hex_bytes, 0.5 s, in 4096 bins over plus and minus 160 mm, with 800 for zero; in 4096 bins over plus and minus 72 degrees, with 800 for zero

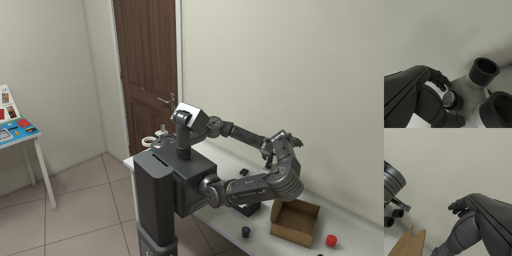R 455 772 1212, 23 94 26, 62 -34 70, 81, tips 13 -10 103, 18 89 104, 3 90 105, -11 90 102, -24 88 86. L 434 1009 1446, 0 100 0, -39 0 -92, 54, tips 13 -7 105, 20 -73 106, 5 -73 105, -8 -34 56, -18 -33 50. Base. Camera 1156, 0 47 88, 100 0 0

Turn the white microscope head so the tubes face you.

80080080080080080000080080080080080080080080080080080080080080080080180582480080080084B80079580080085680080086E800800800800800800800800800800
